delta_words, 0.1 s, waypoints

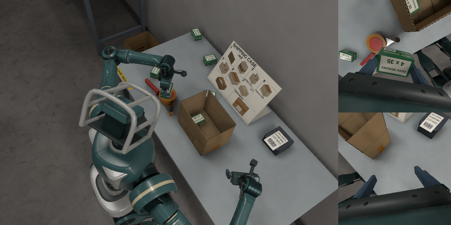R 355 1217 434, 6 82 57, 99 0 -10, 104. L 17 1201 898, 0 100 0, -24 0 -97, 79. Base. Camera 1443, 2 85 53, 100 -2 0

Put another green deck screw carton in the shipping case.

R right 0 L right 70 up 18 near 41 cw 16 close 9 B500500500
